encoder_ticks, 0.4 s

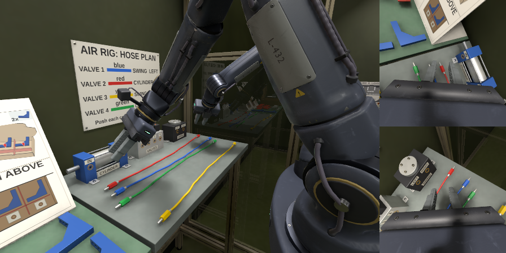R joints -9 29 2 106 102 -45 115, 556 -244 112, 52 -36 -78, -73 -66 -18, 28. L joints -19 33 -5 101 107 -53 128, 558 232 121, 46 47 -75, 86 -45 25, 28. Torso joints 487. Base. Camera 140 531 320, 50 -83 -26, -85 -52 1
1945,2373,2068,3252,3205,1531,3361,28,1835,2418,1992,3202,3260,1440,3510,28,487,0,0,2048

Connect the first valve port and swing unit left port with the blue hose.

1926,2431,2063,3158,3325,1382,3394,28,1818,2495,2009,3084,3386,1301,3496,28,487,0,0,2048
